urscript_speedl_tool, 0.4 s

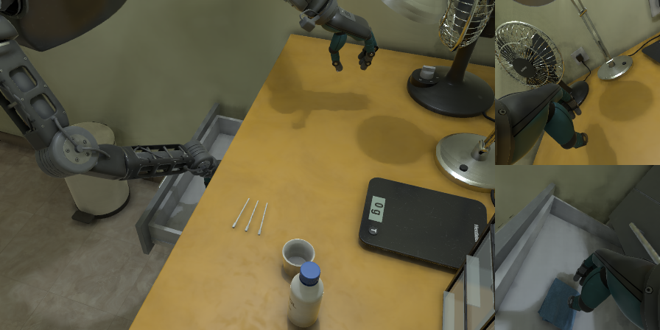R -99 1019 910, -7 99 -8, 63 11 77, 30, tips 15 24 124, 21 70 126, 4 70 125, -12 70 121. L 233 538 853, 14 99 7, -99 14 -2, 37, tips 15 -20 124, 21 -73 126, 4 -73 126, -12 -73 122. Base. Camera 1561, 0 71 70, 100 0 0

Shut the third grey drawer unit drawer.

speedl(in_tool([0.004, -0.007, -0.012, -0.03, 0.00, 0.10]), a=5) # right
rq_move(174) # right
set_thumb([0.000, 0.000, 0.000]) # right
set_index([0.000, 0.000, 0.000]) # right
set_middle([0.000, 0.000, 0.000]) # right
set_ring([0.000, 0.000, 0.000]) # right
speedl(in_tool([0.000, 0.000, 0.000, 0.00, 0.00, 0.00]), a=5) # left
rq_move(155) # left
set_thumb([0.000, 0.000, 0.000]) # left
set_index([0.000, 0.000, 0.000]) # left
set_middle([0.000, 0.000, 0.000]) # left
set_ring([0.000, 0.000, 0.000]) # left
set_base([0.000, 0.000, 0.000])
